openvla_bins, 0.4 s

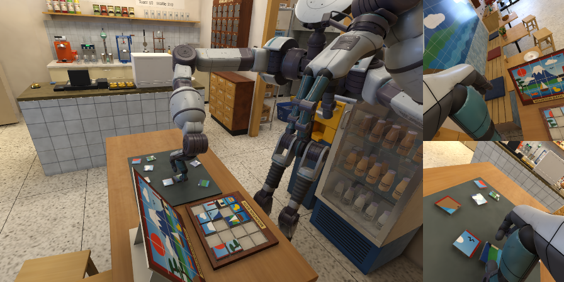R -154 163 1037, -4 88 47, -54 -42 73, 29, tips 24 24 134, 25 92 135, 8 54 92. L 211 -45 452, -5 88 47, 75 -28 60, 119, tips 22 14 152, 30 -130 154, 6 -130 154. Base. Camera 666, 5 -88 -47

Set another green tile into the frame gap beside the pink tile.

127 131 130 128 128 128 62 128 128 128 128 128 128 128 128 128 128 128 128 128 128 128 255 128 128 128 128 128 128 128 128 128 128 128 128
